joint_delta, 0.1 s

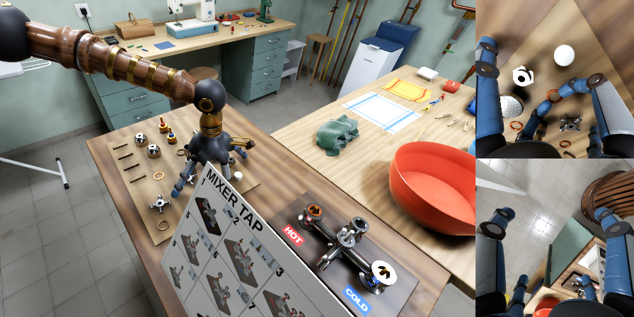R joints -37 103 81 117 74 91 8, 557 -416 323, 0 0 -100, 0 100 0, 195, tips 0 -110 179, 109 0 179, 0 109 179, -109 0 179. L joints 77 84 -108 105 -101 74 -44, 583 497 9, -1 0 -100, 26 -97 0, 27, tips 0 23 163, 134 0 167, 0 -23 163, -137 0 165. Torso joints 358. Base. Camera 439 43 569, 32 62 -71, 91 -41 4

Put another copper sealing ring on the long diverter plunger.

Rm500500500 L502500500503496497502485t500496498i492500504m500506497r506500504 B500500500
